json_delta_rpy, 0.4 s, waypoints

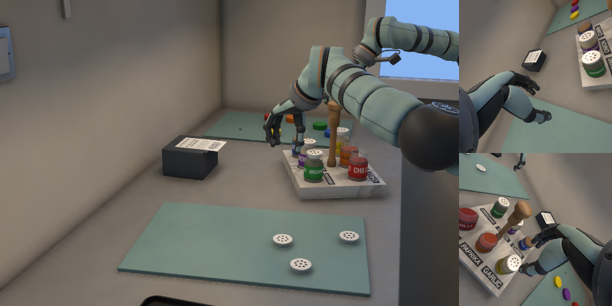R 564 -278 171, 1 0 -100, 87 49 1, 47, tips 13 9 105, 20 69 106, 5 69 106. L 644 48 164, 1 -1 -100, -87 49 -2, 47, tips 12 -9 105, 21 -69 105, 6 -69 105. Base. Camera 444 1078 530, 28 -90 -35, -96 -30 -1

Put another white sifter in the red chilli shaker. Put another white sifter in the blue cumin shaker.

{"right": {"position": {"x": -8.8, "y": 56.7, "z": 69.6}, "rotation": {"roll": 0.1, "pitch": 0.1, "yaw": 1.6}, "grip": 0.60, "thumb": {"thumb_x": 0.2, "thumb_y": -0.9, "thumb_z": 0.0}, "index": {"index_x": 0.0, "index_y": 0.4, "index_z": 0.0}, "middle": {"middle_x": -0.1, "middle_y": 0.0, "middle_z": 0.1}}, "left": {"position": {"x": -12.6, "y": 88.4, "z": -33.9}, "rotation": {"roll": 0.0, "pitch": -0.1, "yaw": -0.9}, "grip": 0.59, "thumb": {"thumb_x": 0.2, "thumb_y": -0.3, "thumb_z": 0.0}, "index": {"index_x": 0.0, "index_y": -0.2, "index_z": 0.0}, "middle": {"middle_x": 0.0, "middle_y": -0.2, "middle_z": 0.0}}}
